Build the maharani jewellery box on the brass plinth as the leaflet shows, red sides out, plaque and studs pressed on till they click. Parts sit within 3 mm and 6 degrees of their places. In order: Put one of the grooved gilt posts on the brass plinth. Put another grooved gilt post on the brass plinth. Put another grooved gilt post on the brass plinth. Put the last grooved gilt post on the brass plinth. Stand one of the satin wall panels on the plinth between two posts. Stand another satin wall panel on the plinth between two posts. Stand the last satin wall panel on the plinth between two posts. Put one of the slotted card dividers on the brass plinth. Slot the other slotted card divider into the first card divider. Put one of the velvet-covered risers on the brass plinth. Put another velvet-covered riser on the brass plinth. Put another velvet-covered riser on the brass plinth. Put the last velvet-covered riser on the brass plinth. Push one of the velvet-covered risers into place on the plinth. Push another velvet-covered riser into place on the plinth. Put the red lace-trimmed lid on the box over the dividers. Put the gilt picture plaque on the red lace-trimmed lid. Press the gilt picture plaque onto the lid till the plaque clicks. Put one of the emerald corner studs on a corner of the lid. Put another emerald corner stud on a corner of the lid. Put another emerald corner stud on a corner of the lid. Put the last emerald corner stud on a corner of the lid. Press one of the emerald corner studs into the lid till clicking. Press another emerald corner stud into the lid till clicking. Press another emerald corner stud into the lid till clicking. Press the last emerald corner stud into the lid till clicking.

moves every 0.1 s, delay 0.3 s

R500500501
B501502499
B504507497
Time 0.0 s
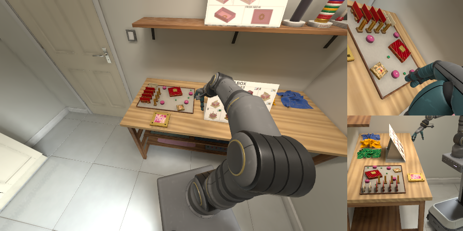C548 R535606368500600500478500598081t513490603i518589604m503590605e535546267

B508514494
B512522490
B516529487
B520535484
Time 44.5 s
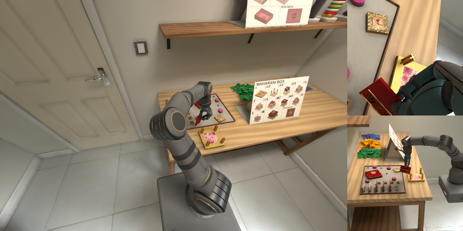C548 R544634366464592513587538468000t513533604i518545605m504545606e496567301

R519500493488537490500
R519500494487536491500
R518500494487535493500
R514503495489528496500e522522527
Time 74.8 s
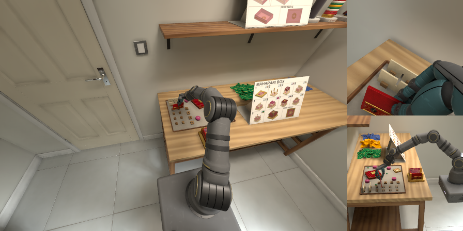C548 R514644407466594494481499598000t512531604i518543606m503545605e542564312

R541485445
R542490444
R542494444
R542497444
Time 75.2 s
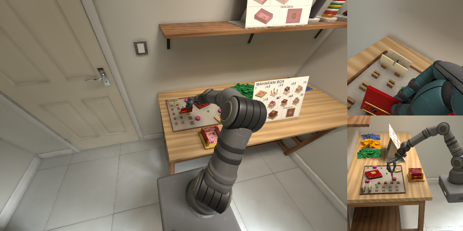C548 R528637387466594495481499598000t512531604i518543606m503545605e546553295

R542499444
R543500443
R542500444
R541500446
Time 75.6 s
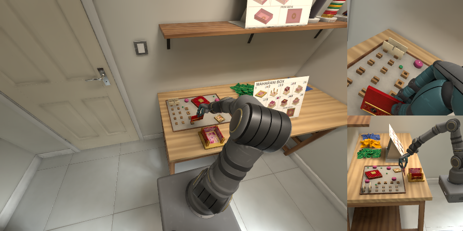C548 R543635366467594495481499598000t512531604i518543606m503545605e542548282

R537501450
R530504461
R521506473
R511506486
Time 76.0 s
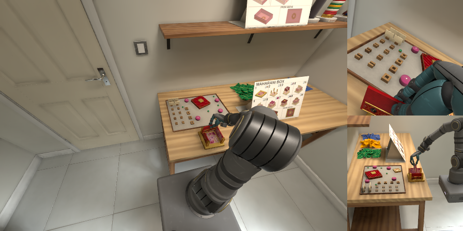C548 R556635348466594495481499598000t512531604i518543606m503545605e540547276

hold
hold
R501500501499500500500
hold
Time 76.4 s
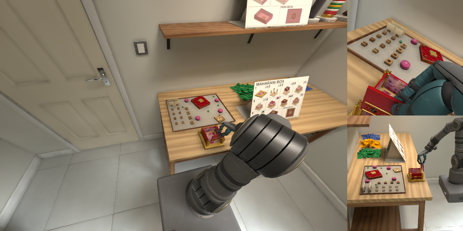C548 R565637336466594494481499598000t512531604i518543606m503545605e540546275

hold
R499500502501506500500
R499501503503512501500
R499502502503511501500
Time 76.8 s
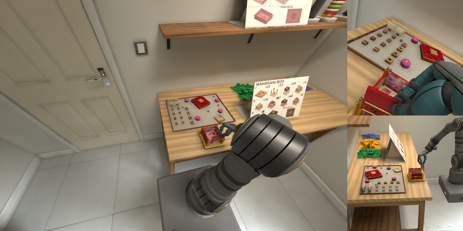C548 R565637336466594494481500598000t512531604i518543606m503545605e541547275

R499502501
R500502501
R500502501
R500503501
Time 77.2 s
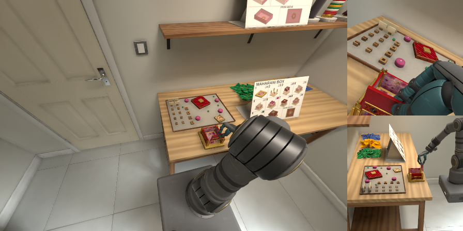C548 R565637337465594500492497600000t512531604i518543606m503545605e539546273

R500505501
R500507501
R500507501
hold
